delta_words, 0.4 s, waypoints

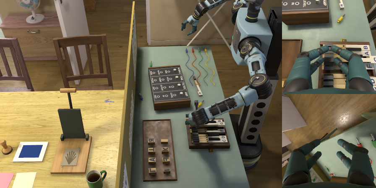R 295 1132 1945, -42 89 17, 73 44 -53, 42, tips 19 -29 131, 19 29 131, -19 29 131, -19 -29 131. L 240 1173 1075, 3 77 64, 100 -2 -2, 4, tips 19 12 128, 19 -8 126, -19 -21 131, -19 21 131. Base. Camera 1264, -3 67 74, 100 4 0

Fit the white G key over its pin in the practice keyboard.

R right 0 tipaway 0 open 1i500501500m500500500r500500500 L left 1 down 11 tipright 1 close 1t500500500i500501500m500514495r500486495 B500500500
